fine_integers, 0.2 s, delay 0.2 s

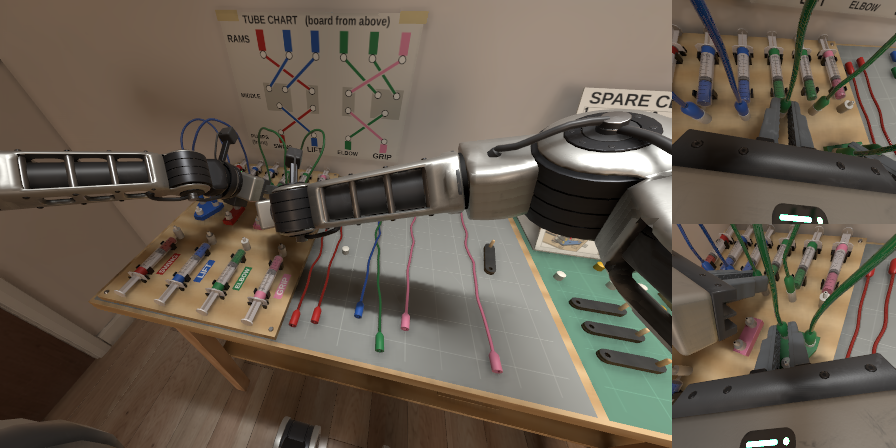R 489 205 47, 68 40 -62, 50 -86 0, 12. L 553 278 48, 76 -20 -61, -26 -96 -1, 12. Base. Head 13 43. Camera 117 17 379, 72 16 -68, 22 -98 0
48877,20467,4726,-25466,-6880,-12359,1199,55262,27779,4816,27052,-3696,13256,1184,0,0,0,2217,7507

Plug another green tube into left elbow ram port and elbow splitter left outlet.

48903,20483,4764,-25736,-6938,-11914,2696,55291,27782,4750,27257,-3667,12752,2684,-5,3,-1,2211,7505
